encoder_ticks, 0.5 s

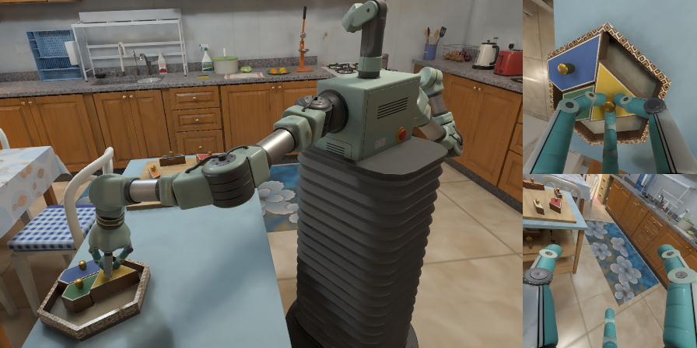R joints -20 40 80 142 -114 106 -124, 287 -416 293, 86 31 -40, 30 -95 -9, 142, tips 0 -82 147, 71 41 147, -71 41 147. L joints 101 113 -109 78 -115 76 -138, 194 781 82, 22 17 -96, 13 -98 -14, 13, tips 0 15 145, 12 -7 145, -13 -6 145. Torso joints 385. Base. Camera -600 888 665, 72 -55 -43, -62 -78 -4
1815,2498,2955,3668,755,3254,634,142,0,-82,147,71,41,147,-71,41,147,3202,3330,805,2936,738,2917,476,13,0,15,145,12,-7,145,-13,-6,145,385,0,0,2048

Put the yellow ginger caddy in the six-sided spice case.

1815,2499,2955,3669,755,3254,635,142,0,-82,147,71,41,147,-71,41,147,3220,3329,775,2931,742,2899,481,0,0,2,138,0,2,138,1,3,136,385,0,0,2048
